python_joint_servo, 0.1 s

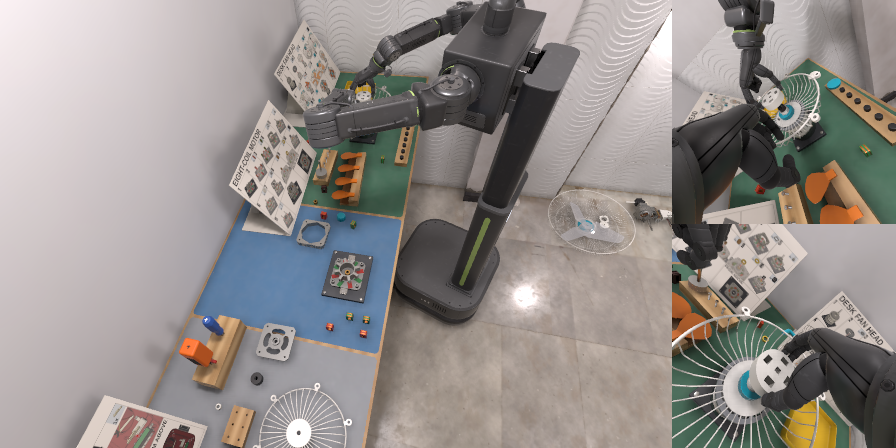R joints 56 44 -77 109 42 -55 40, 509 -87 192, 0 4 -100, 86 52 2, 53, tips 14 6 105, 19 73 105, 5 70 105, -8 36 47, -18 35 43. L joints 91 47 -118 115 77 -26 7, 437 77 212, -3 -6 -100, -41 91 -4, 13, tips 14 -21 90, 14 -58 91, 5 -37 62, -8 -34 56, -18 -33 50. Torso joints 862. Base. Camera -174 972 1127, 38 -43 -82, -83 -55 -9
right.servo_j([0.979, 0.760, -1.336, 1.899, 0.736, -0.968, 0.692])
right.gripper.move(0.053)
right.move_thumb(0.014, 0.006, 0.105)
right.move_index(0.019, 0.073, 0.105)
right.move_middle(0.005, 0.070, 0.105)
right.move_ring(-0.008, 0.036, 0.047)
right.move_little(-0.018, 0.035, 0.043)
left.servo_j([1.581, 0.828, -2.051, 2.015, 1.338, -0.454, 0.115])
left.gripper.move(0.013)
left.move_thumb(0.014, -0.021, 0.090)
left.move_index(0.014, -0.058, 0.091)
left.move_middle(0.005, -0.037, 0.062)
left.move_ring(-0.008, -0.034, 0.056)
left.move_little(-0.018, -0.033, 0.050)
torso.move(0.862)
base.move(0.000, 0.000, 0.000)

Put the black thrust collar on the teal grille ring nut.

right.servo_j([0.985, 0.758, -1.344, 1.888, 0.754, -0.957, 0.657])
right.gripper.move(0.038)
right.move_thumb(0.014, 0.025, 0.103)
right.move_index(0.019, 0.062, 0.104)
right.move_middle(0.006, 0.063, 0.104)
left.move_index(0.014, -0.058, 0.092)
left.move_little(-0.018, -0.033, 0.051)
